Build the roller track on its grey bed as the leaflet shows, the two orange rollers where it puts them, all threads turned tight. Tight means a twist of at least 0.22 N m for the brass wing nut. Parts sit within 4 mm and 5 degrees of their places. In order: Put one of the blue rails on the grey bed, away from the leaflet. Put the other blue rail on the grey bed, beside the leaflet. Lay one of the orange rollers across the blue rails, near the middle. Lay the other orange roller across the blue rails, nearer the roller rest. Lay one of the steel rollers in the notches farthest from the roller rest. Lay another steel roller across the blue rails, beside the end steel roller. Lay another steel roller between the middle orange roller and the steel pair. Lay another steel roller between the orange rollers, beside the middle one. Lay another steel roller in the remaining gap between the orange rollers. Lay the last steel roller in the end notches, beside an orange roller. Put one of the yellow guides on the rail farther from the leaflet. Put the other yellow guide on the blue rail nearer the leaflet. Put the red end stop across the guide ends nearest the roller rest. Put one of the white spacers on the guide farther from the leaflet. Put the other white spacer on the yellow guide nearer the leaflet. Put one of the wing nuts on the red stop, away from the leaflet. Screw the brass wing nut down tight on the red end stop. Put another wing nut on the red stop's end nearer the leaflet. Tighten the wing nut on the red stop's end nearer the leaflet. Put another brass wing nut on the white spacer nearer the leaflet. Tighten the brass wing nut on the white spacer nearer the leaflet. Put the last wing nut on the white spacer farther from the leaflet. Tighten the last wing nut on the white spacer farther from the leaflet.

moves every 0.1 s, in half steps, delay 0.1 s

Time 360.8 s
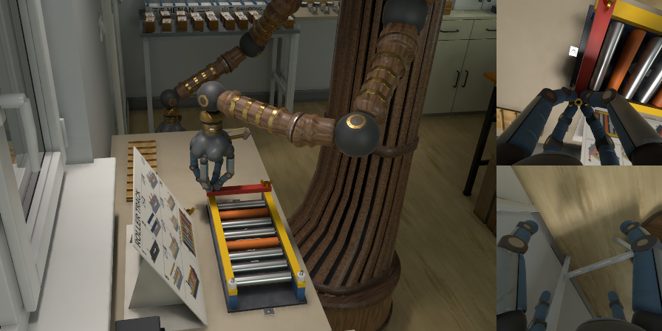C531 R426803760500600500554500416195t500390679i609500679m500609679r391500679e511683795 L479722585500600500594500467016t500516679i519499679m499481680r483500679e570651533

Lt500506499i505500499m500496499r495500499
Lt500511500i510500500m501489499r489500500
Lt500515501i515500501m501485500r485500501
Lt500513501i513501501r486500501
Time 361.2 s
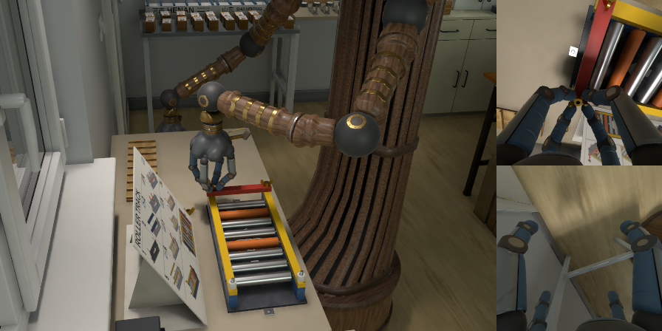C531 R426803760500600500554500416195t500390679i609500679m500609679r391500679e511683795 L479722585500600500594500467027t500523678i523499678m500477678r478500678e570651533

hold
Li503500500m500497500
Li501500500
L491498505
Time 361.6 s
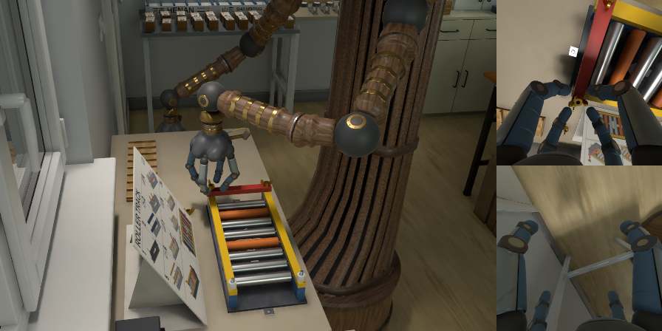C531 R426803760500600500554500416195t500390679i609500679m500609679r391500679e511683795 L479722585500600500594500467051t500536679i536500679m500465679r465500679e570651533

L479496509
L465496494500498500500
L458498475500496500500
L452500487500494500500
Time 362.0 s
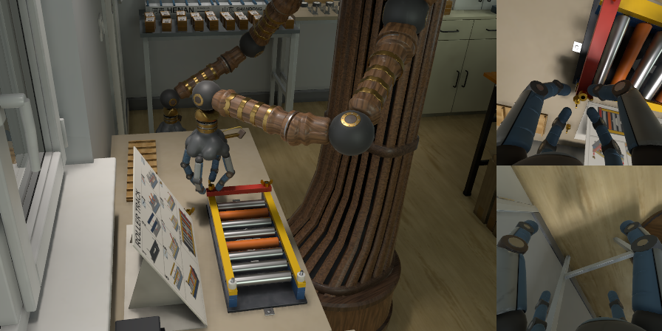C531 R426803760500600500554500416195t500390679i609500679m500609679r391500679e511683795 L474722585500600500594500467052t500536679i536500679m500464679r464500679e566650535

L451500515
L473500544500496503500t500497499e460498523
L504498555500494503500t500496498
L539498541500494500500
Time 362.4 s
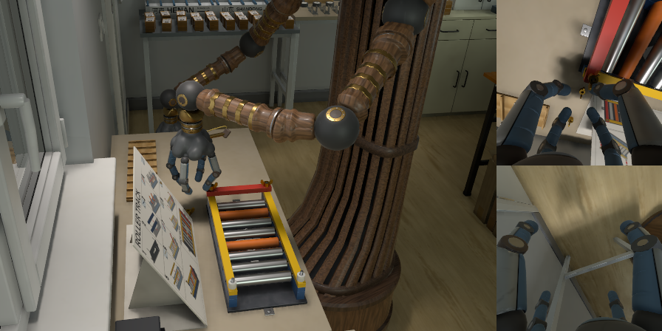C531 R426803760500600500554500416195t500390679i609500679m500609679r391500679e511683795 L465722588500600500596500471052t500536679i536500679m500464679r464500679e557650540

L559498518500494500500
L555500480501494502500
L537502449501494502500t500504502
L500502442t500505502e516488485
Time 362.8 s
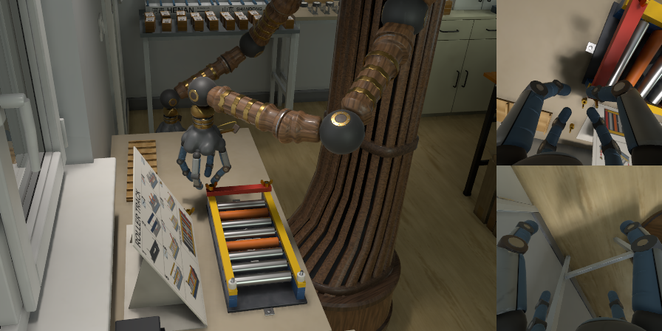C531 R426803760500600500554500416195t500390679i609500679m500609679r391500679e511683795 L474722591500600500597500475048t500532677i536500679m500464679r464500679e564652537

L468500452499496498500
L448498482499494498500t500502501
L448500517500494500500
L474498545t500498499
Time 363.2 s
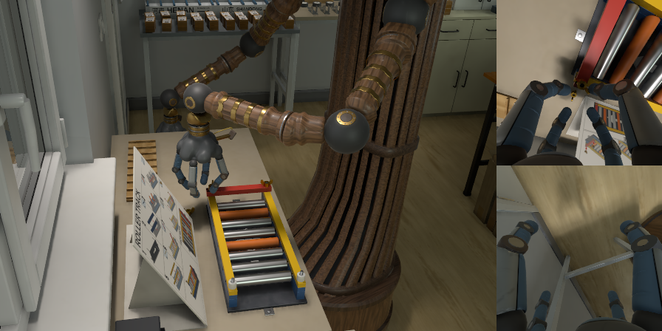C531 R426803760500600500554500416195t500390679i609500679m500609679r391500679e511683795 L469722582501600500598499479055t500539680i536500679m500464679r464500679e563650537

L507498555500496503500t500496499
L540498542500494503500t500497499e512512499
L561500516500494500500
L554500479500494500500
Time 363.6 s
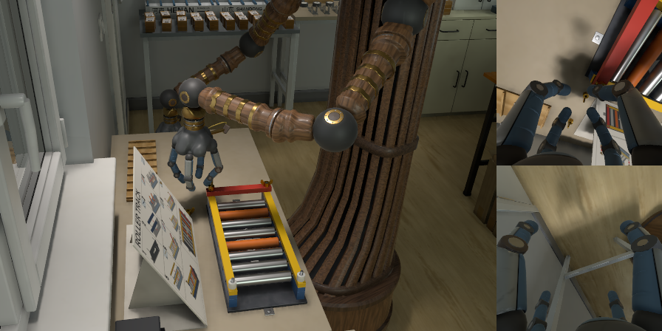C531 R426803760500600500554500416195t500390679i609500679m500609679r391500679e511683795 L469722592500600499598500482049t500532678i536500679m500464679r464500679e561652539

L535502450500494500500t500503501
L500502442502494499500t500504501
L467500450502496499500
L449500483500496500500t500502501e461484515
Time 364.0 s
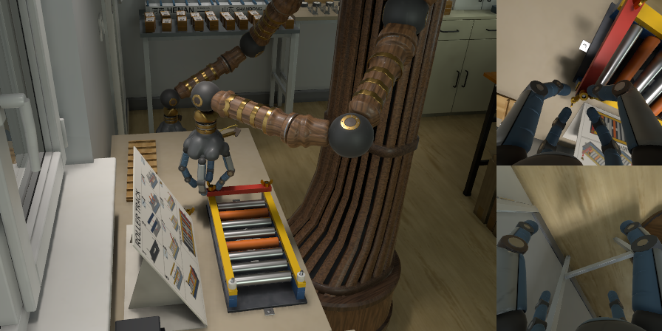C531 R426803760500600500554500416195t500390679i609500679m500609679r391500679e511683795 L474722584500600500599500486052t500536679i536500679m500464679r464500679e567653536

L449498519498496501500t500499500e448488525
L473498544498494501500e461500525
L506498554500494503500t500496499e482510516
L540498542501494502500t500497499e513516500
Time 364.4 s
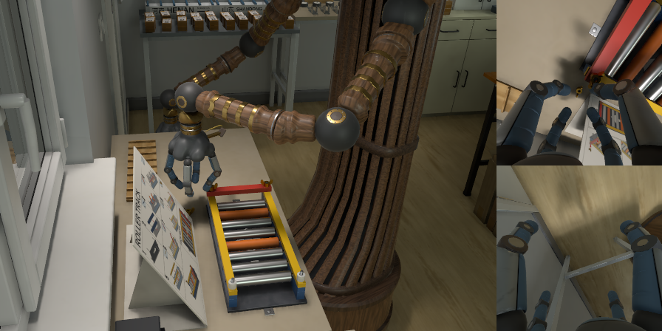C531 R426803760500600500554500416195t500390679i609500679m500609679r391500679e511683795 L465723585501600500599499490054t500538680i536500679m500464679r464500679e558651540

L561500516e536518488
L555502480500494500500e547512479
L536502452500494500500t500504501
L502500443500494500500t500504502
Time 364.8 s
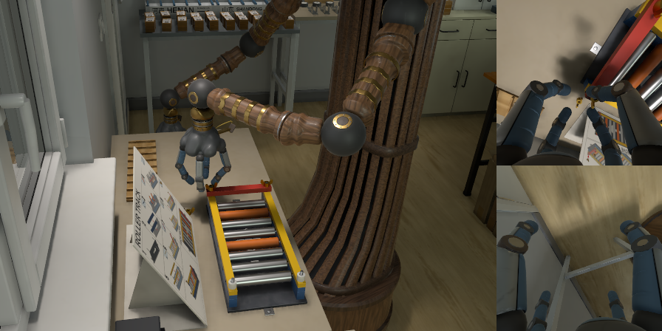C531 R426803760500600500554500416195t500390679i609500679m500609679r391500679e511683795 L473723589500600500600500493049t500533678i536500679m500464679r464500679e564654538

L468500452t500503501
L449500483500496500500
L449500519500494500500
L474498545t500497499e460498523
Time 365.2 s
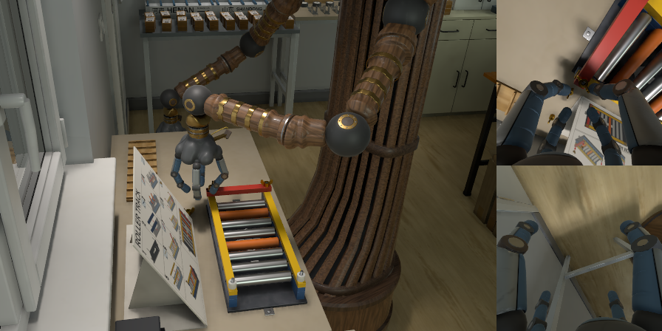C531 R426803760500600500554500416195t500390679i609500679m500609679r391500679e511683795 L469723580500600500600500497055t500539680i536500679m500464679r464500679e564652538

L505498556500496503500t500496499e483504513
L540498542500494503500
L561500516501494502500
L557502479500494500500
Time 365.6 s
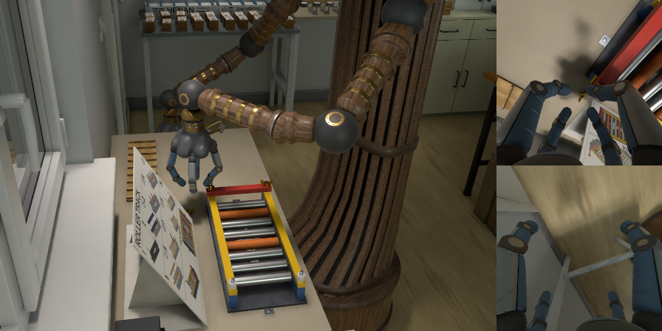C531 R426803760500600500554500416195t500390679i609500679m500609679r391500679e511683795 L467723589500600499600500500049t500533678i536500679m500464679r464500679e560653540

L537502449500494500500
L499500446500494500500t500503501e513490487
L469498456t500503501e482482499
L465498481500510500500t500501500e471482505
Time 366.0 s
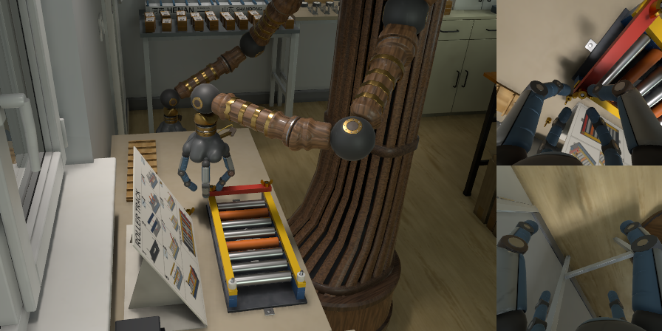C531 R426803760500600500554500416195t500390679i609500679m500609679r391500679e511683795 L474723582500600500600500505052t500536679i536500679m500464679r464500679e568655537

L478498504500526500500t500498499
L489498516500534500500t500495498
L491498517501534502500
L490498520500534503500t500492497
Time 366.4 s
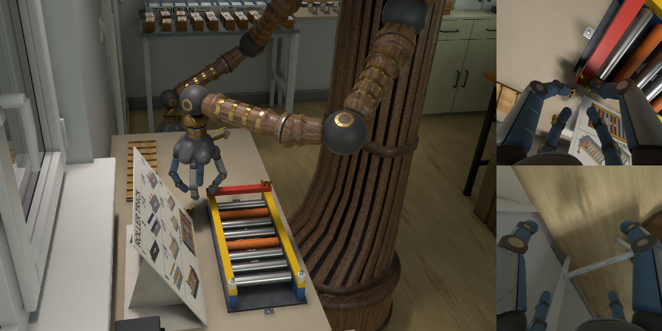C531 R426803760500600500554500416195t500390679i609500679m500609679r391500679e511683795 L469723581501600500599499490058t500542681i536500679m500464679r464500679e563651537

L493498523500534503500t500491497
L494498525501534502500t500489497
L496498528501534502500t500488496e481486505
L499498528501534502500t500486496
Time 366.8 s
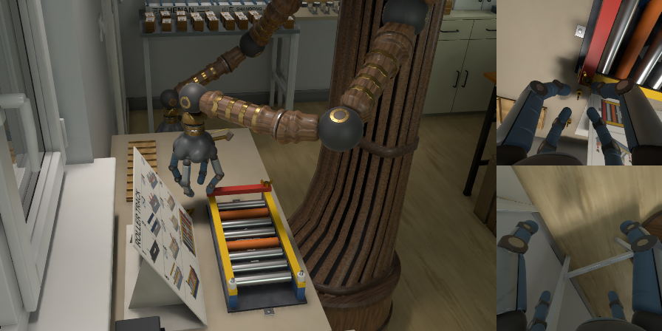C531 R426803760500600500554500416195t500390679i609500679m500609679r391500679e511683795 L467723584500600500594500465059t500542681i536500679m500464679r464500679e560649538

L502498532501534502500t500485495
L504498535503534500500t500483494
L507500535503532500500t500482494
L506500531503520500500t500480493
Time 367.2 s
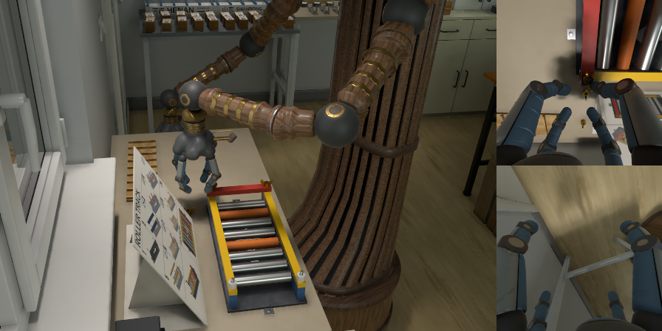C531 R426803759500600500554500416195t500390679i609500679m500609679r391500679e511683795 L467723588500600499581499442059t500543681i536500679m500464679r464500679e558646538

Lt500480493
L503498520t500480492
Lt500479492
L502498519503500500500t500479491
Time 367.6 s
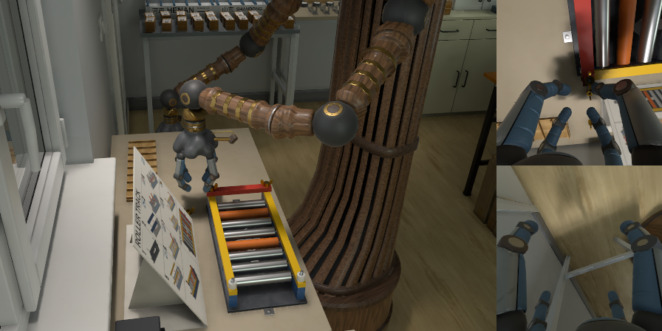C531 R426803759500600500554500416195t500390679i609500679m500609679r391500679e511683795 L467723589500600499575499434057t500540681i536500679m500464679r464500679e557646538

L505498524503506500500t500478491
L508498530503514500500t500478490
L510498533503520500500t500477490
L512498536504520502500t500476489e494494502
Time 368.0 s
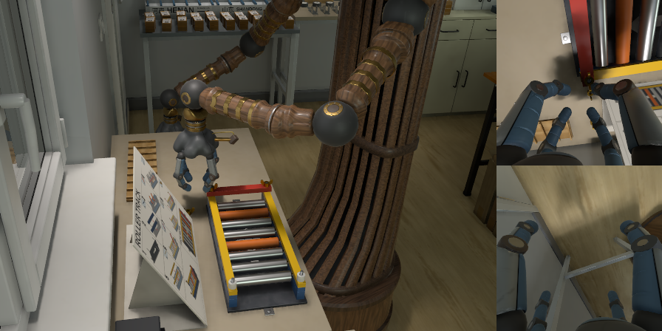C531 R426803759500600500554500416195t500390679i609500679m500609679r391500679e511683795 L468723590501600498571499429056t500540680i536500679m500464679r464500679e557645538

L511498534e495498504
L509498531504502499500t500475488
Lt500474488
hold
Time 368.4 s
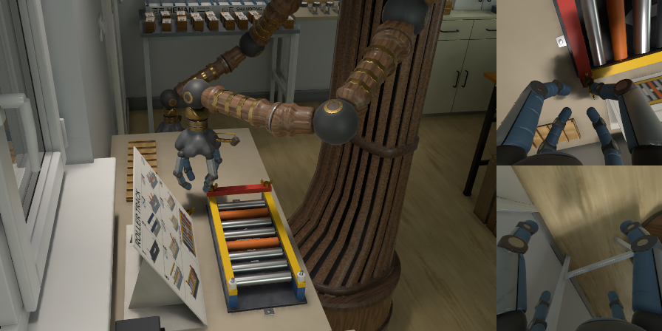C531 R426803759500600500554500416195t500390679i609500679m500609679r391500679e511683795 L469723591500600498563498422056t500540680i536500679m500464679r464500679e557644537

Lt500473487
L504496522t500472487
L501496512t500472486
L500494500t500472486
L500490493
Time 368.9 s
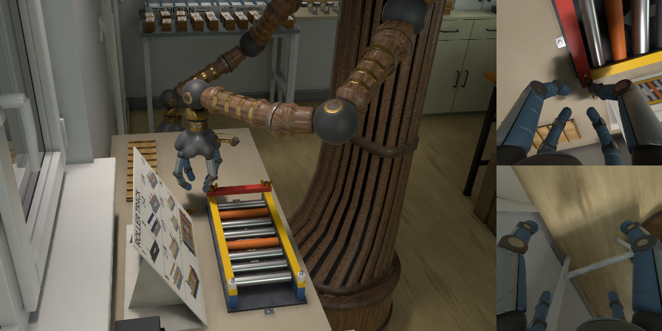C531 R426803760500600500554500416195t500390679i609500679m500609679r391500679e512683795 L469723590500600499563499422053t500537679i536500679m500464679r464500679e557644537

L498478491
L501470494t500486492
L494466489500500500500t500515508
L484466489500502500500t500522512
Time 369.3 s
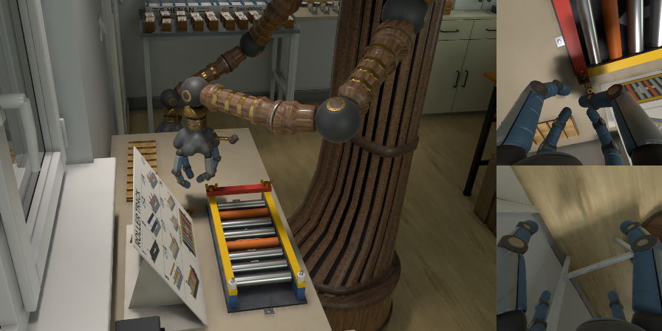C531 R426803761500600500554500416195t500390679i609500679m500609679r391500679e511683795 L468719588500600500563500423028t500512667i536500679m500464679r464500679e558641536

L467488490500506500500t500520510
L457518493500512500500t500510504
L465550497500516500500e471510525
L482572499500518503500e481522522
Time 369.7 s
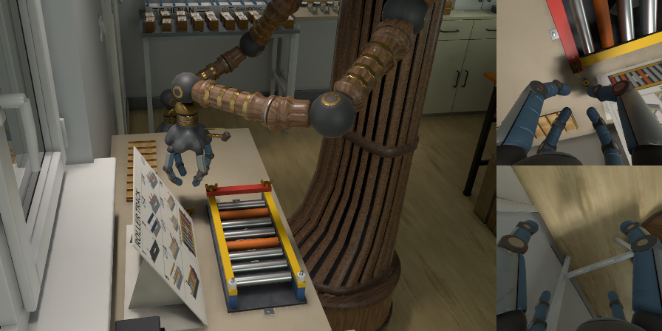C531 R426803760500600500554500416195t500390679i609500679m500609679r391500679e511683795 L461718586501600500559500420050t500534678i536500679m500464679r464500679e553640538

L494568499500514503500e495528516
L502548499500508503500e497522512
L504526499
L506512501
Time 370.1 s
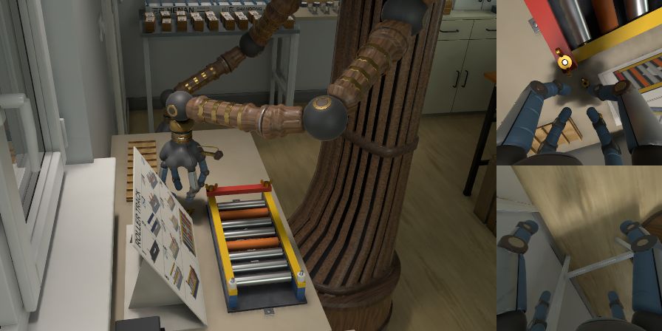C531 R426803760500600500554500416195t500390679i609500679m500609679r391500679e511683795 L458732586500600500551500414052t500535679i536500679m500464679r464500679e552645542

L503502500500500500500
hold
hold
hold
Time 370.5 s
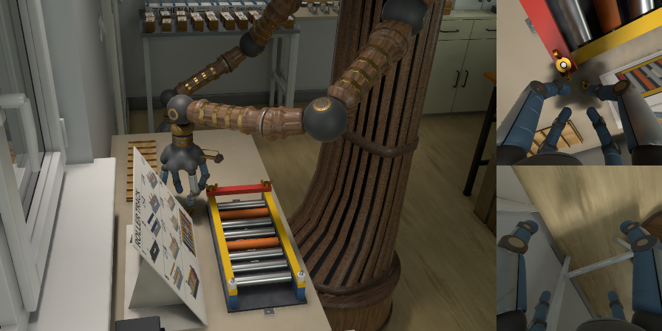C531 R426803760500600500554500416195t500390679i609500679m500609679r391500679e511683795 L458733586500600500551500414052t500535679i536500679m500464679r464500679e552645542

Lt500495500i495500500m500505500r506500500
Lt500490500i489500500m500510500r511500500
Lt500497499i495500498m500504498r505500498
Lt500488494i482500491m500518492r518500491
Lt500497500i496500500m500503500r503500500
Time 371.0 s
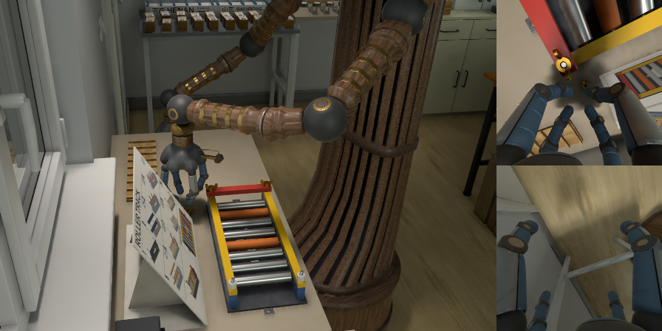C531 R426803760500600500554500416195t500390679i609500679m500609679r391500679e511683795 L458733586500600500551500414038t500528679i528500679m500471678r472500679e552645542

Lt500499502i501500503m500499503
Lt500502503i504500504m500497504
Lt500494497i490500495m500510496r510500495
Lt500499500i500500501m500501500r500500501
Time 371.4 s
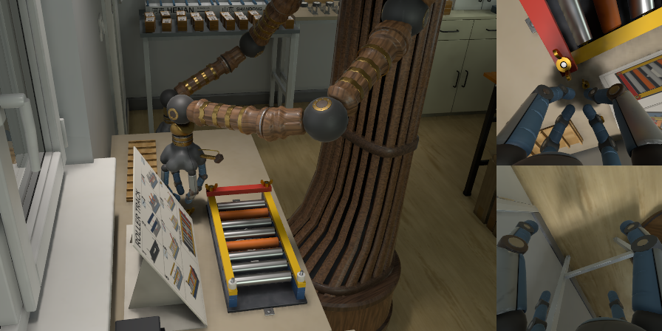C531 R426803760500600500554500416195t500390679i609500679m500609679r391500679e511683795 L458733586500600500551500414032t500526679i525500679m500474679r476500678e552645542

Lt500501501i502500501r498500501
hold
hold
L503510500
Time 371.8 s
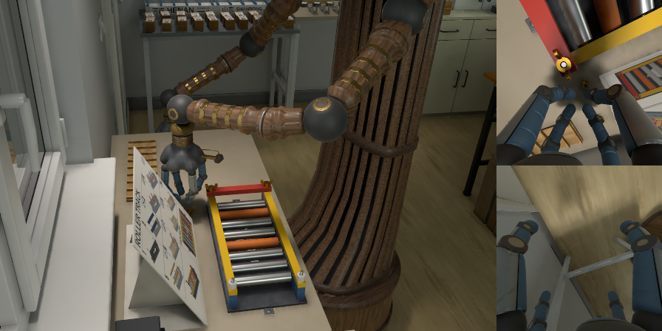C531 R426803760500600500554500416195t500390679i609500679m500609679r391500679e511683795 L458733586500600500551500414029t500524678i524500678m500476678r476500678e552645542

L503522500
L501528502
L500526500
L503522500
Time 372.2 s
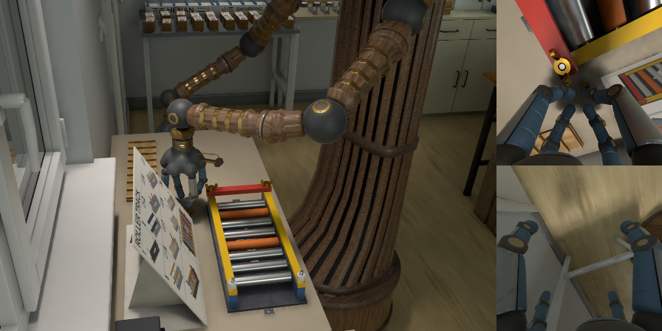C531 R426803760500600500554500416195t500390679i609500679m500609679r391500679e511683795 L458738586500600500551500414029t500524679i524500678m500475678r476500679e551648543

L503514500
L503506500
hold
hold
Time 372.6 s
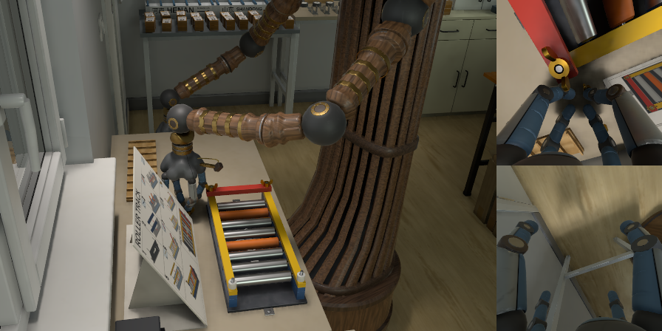C531 R426803760500600500554500416195t500390679i609500679m500609679r391500679e511683795 L458740586500600500551500414029t500524678i524500678m500475678r476500679e551649544

hold
L500500503
L496500508t500501501
L490502513
L485502519
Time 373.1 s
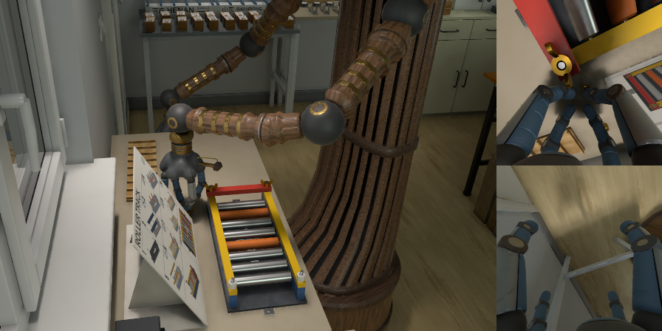C531 R426803760500600500554500416195t500390679i609500679m500609679r391500679e511683795 L457740587500600499551499414030t500525679i524500678m500475678r476500679e550649545

L480502526e473496521
L479502529
L481502527
L484502522
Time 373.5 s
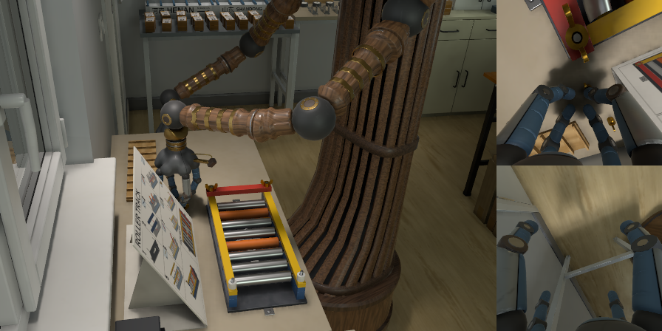C531 R426803760500600500554500416195t500390679i609500679m500609679r391500679e511683795 L453740592501600499551499414031t500526679i524500678m500475678r476500679e545648548

L489502516
L496502508t500498499
L501500504
L502492503
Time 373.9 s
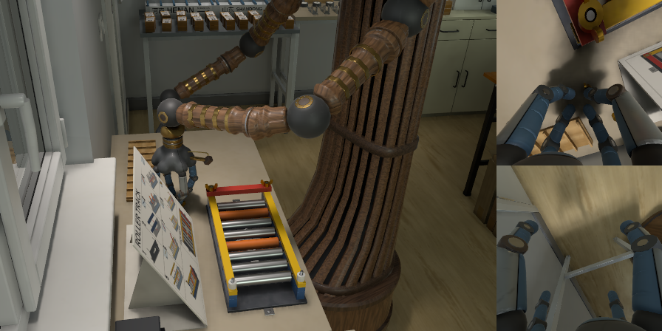C531 R426803760500600500554500416195t500390679i609500679m500609679r391500679e511683795 L450740595501600499551499414030t500525679i524500678m500475678r476500679e543648551

L503484500
L502484499
Lt500501500
L504498499
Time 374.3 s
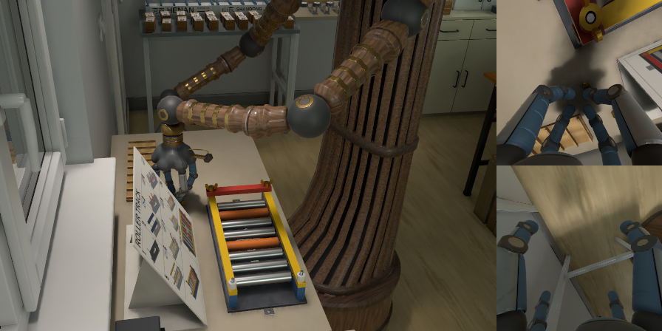C531 R426803760500600500554500416195t500390679i609500679m500609679r391500679e511683795 L450738595500600500551500414029t500524679i524500678m500475678r476500679e543648550

hold
L503496498
L505476496500496500500
L507454492500490500500
L509442485500480500500e508476481
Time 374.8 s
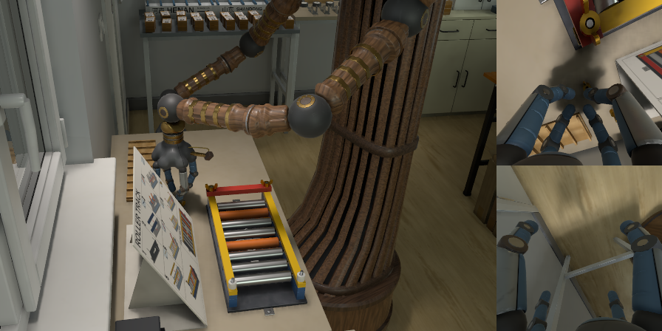C531 R426803760500600500554500416195t500390679i609500679m500609679r391500679e511683795 L451735595500600500553500415030t500525679i524500678m500475678r476500679e543647550

L511444479500472500500e510478480
L513468480500468500500e510492487
L510496487500466500500e508506497
L508508491500466500500
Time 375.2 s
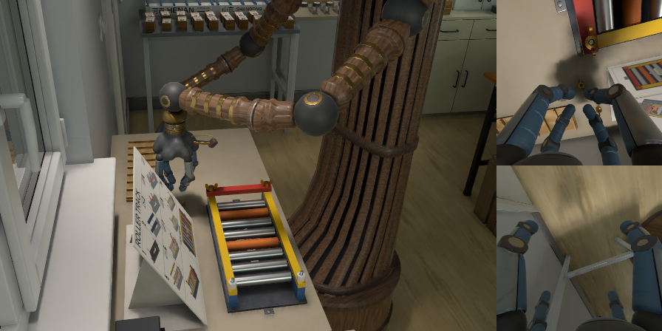C531 R426803760500600500554500416195t500390679i609500679m500609679r391500679e511683795 L453726591500600500570500428030t500525679i524500678m500475678r476500679e546643545

L507508492500470500500
L505512494500478500500
L505516496500486500500
L504514499
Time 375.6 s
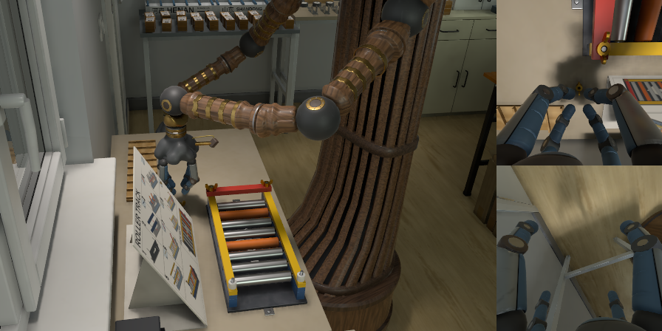C531 R426803760500600500554500416195t500390679i609500679m500609679r391500679e511683795 L453729589500600500583500444030t500525679i524500678m500475678r476500679e548647546

L504506499
hold
hold
hold
L502514499
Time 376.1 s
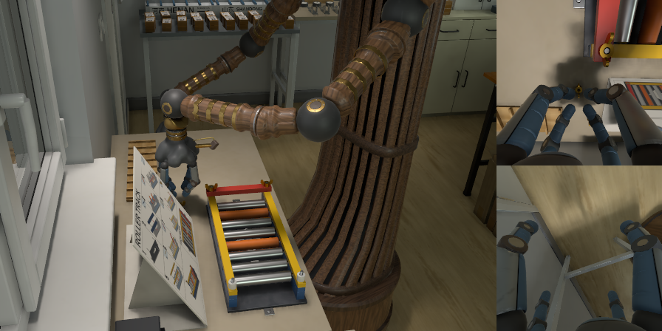C531 R426803760500600500554500416195t500390679i609500679m500609679r391500679e511683795 L454730589500600500583500445030t500525679i524500678m500475678r476500679e548648546

L502530499
L503538500
L502534499
L503528500
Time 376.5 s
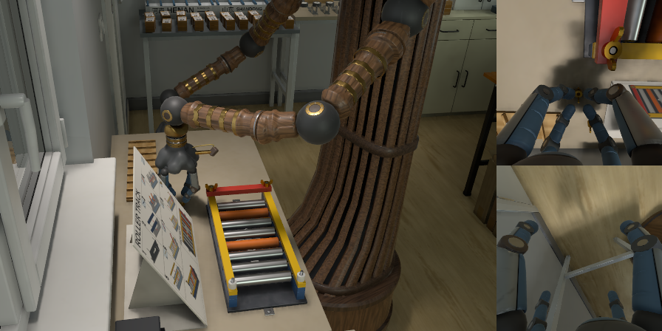C531 R426803760500600500554500416195t500390679i609500679m500609679r391500679e511683795 L454737589500600500583500444030t500525679i524500678m500475678r476500679e548650547

L504522499e498506507
L502518499e496502505
L502516499
L503510500
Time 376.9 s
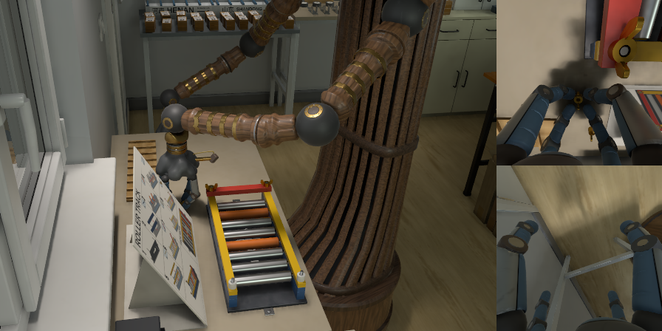C531 R426803760500600500554500416195t500390679i609500679m500609679r391500679e511683795 L454742589500600500583500444030t500525679i524500678m500475678r476500679e548653549

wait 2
Lt500498500i498500500m500502500r502500500
Lt500496500i496500500m500504500r504500500
Lt500496500r504500500
Lt500496500i496500500m500504500r505500500
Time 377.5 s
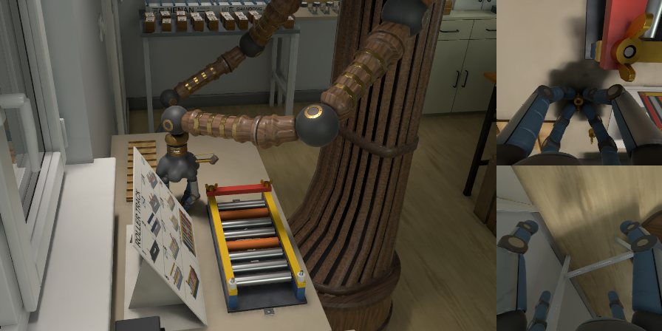C531 R426803760500600500554500416195t500390679i609500679m500609679r391500679e511683795 L454743589500600500583500444027t500523679i523500679m500477679r477500679e548653549

Lt500496500i495500500m500504500r505500500
Lt500496500m500504500r505500500
Lt500496500i495500500m500505500r505500500
Lt500495500i499500500m500505500r501500500
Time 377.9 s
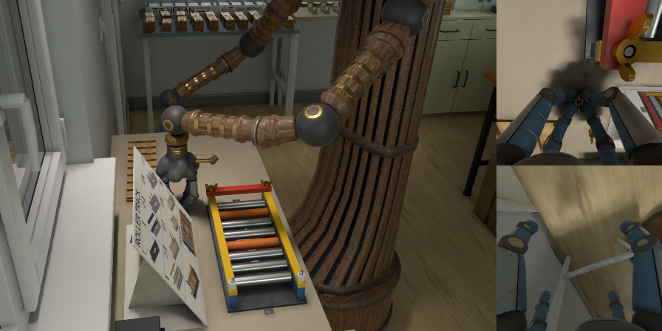C531 R426803760500600500554500416195t500390679i609500679m500609679r391500679e511683795 L454743589500600500583500444017t500518679i518500679m500481679r482500679e548653549

Lt500498499i496500498m500503498r504500498
Lt500495496i490500494m500508494r510500494
Lt500492494i485500491m500514491r515500491
Lt500491494m500514492r515500491
